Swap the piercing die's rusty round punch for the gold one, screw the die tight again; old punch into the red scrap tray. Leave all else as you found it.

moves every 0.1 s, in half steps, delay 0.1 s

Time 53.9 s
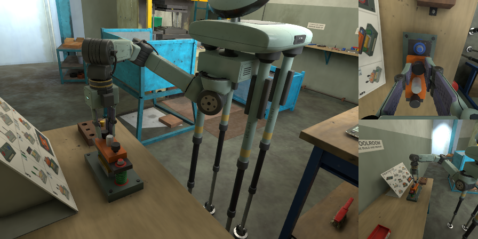C526 R449592415500600500569500572026e463548503

R500500500500376500500
R499500499500378500500e490520493
R499500499500376500500e494512494
R499500499500378500500e501496499
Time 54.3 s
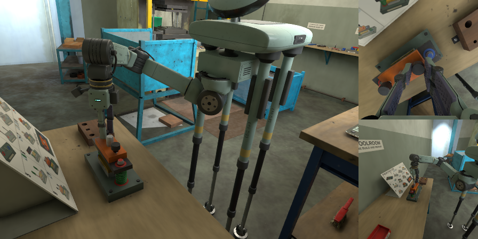C526 R449592416500600500487500599026e460555502

R499500499500376500500e500500500
R499500499500376500500e501494501
R499500499500378500500e499502499
R499500499499378501500e500500500
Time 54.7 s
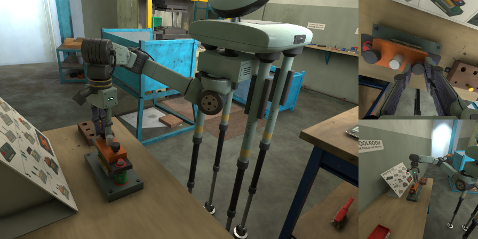C526 R449592416501600500415500553026e459555502

R500500497499376501500e500502500
R500500497500378500500e501496499
R500500497500378500500e500500500
R500500497500378500500e501496501
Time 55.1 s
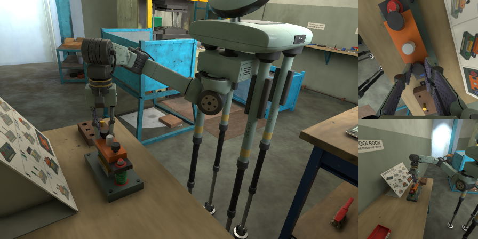C526 R449592416500600500405500468026e459555502

R500500497500378500500e500498500
R501500499500380500500e501498501
R501500499499376499500e501500501
R501500499499376499500e499504499
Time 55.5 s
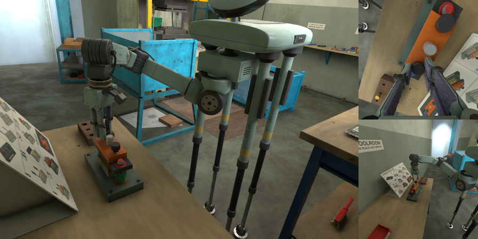C526 R449592416500600500465500406026e459555502

R501500499500378500500e500500500
R501500499500380500500e499502499
R501500499500378500500e501498501
R501500499500406500500
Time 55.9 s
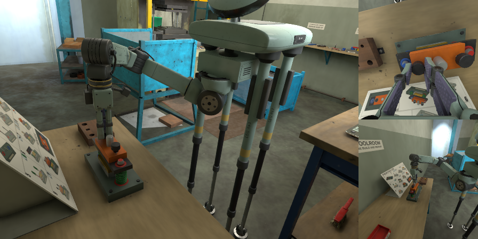C526 R449592416500600500551500414026e459555502

R501500501500450500500
R501500501500486500500
hold
hold
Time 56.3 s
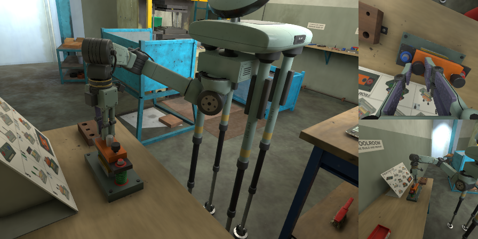C526 R449592415500600500582500443026e459556502

R500500500500500500510
R500500500500502500507
hold
hold
